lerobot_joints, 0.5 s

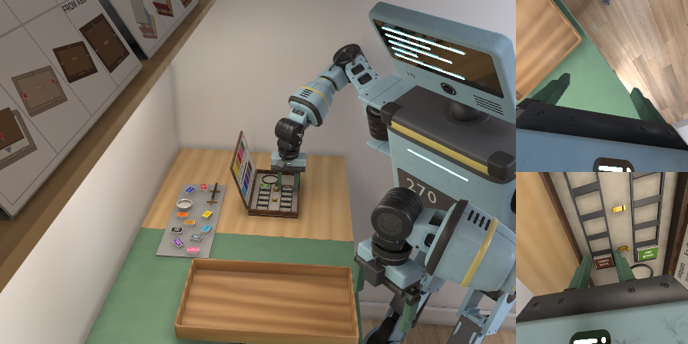R joints 89 121 -105 131 -104 61 -38, 156 -529 26, -2 -1 -100, 77 -64 -1, 40. L joints 118 38 -84 103 -81 99 -114, 469 168 243, 0 0 -100, 0 100 0, 110. Torso joints 465. Base. Camera 1054 619 949, -48 -71 -51, -83 56 1
{"right_j1.pos": 89.5, "right_j2.pos": 121.3, "right_j3.pos": -105.0, "right_j4.pos": 130.7, "right_j5.pos": -104.4, "right_j6.pos": 60.9, "right_j7.pos": -38.1, "right_grip.pos": 37, "left_j1.pos": 117.7, "left_j2.pos": 37.8, "left_j3.pos": -84.4, "left_j4.pos": 102.9, "left_j5.pos": -80.8, "left_j6.pos": 99.0, "left_j7.pos": -113.8, "left_grip.pos": 100, "t1.pos": 464.6, "forward.pos": 0.0, "left.pos": 0.0, "turn_left.pos": 0.0}

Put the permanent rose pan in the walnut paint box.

{"right_j1.pos": 91.2, "right_j2.pos": 121.9, "right_j3.pos": -98.8, "right_j4.pos": 132.6, "right_j5.pos": -100.1, "right_j6.pos": 67.7, "right_j7.pos": -38.0, "right_grip.pos": 33, "left_j1.pos": 117.4, "left_j2.pos": 37.8, "left_j3.pos": -84.5, "left_j4.pos": 102.7, "left_j5.pos": -80.9, "left_j6.pos": 98.9, "left_j7.pos": -113.9, "left_grip.pos": 100, "t1.pos": 465.8, "forward.pos": 0.0, "left.pos": -0.3, "turn_left.pos": 0.0}
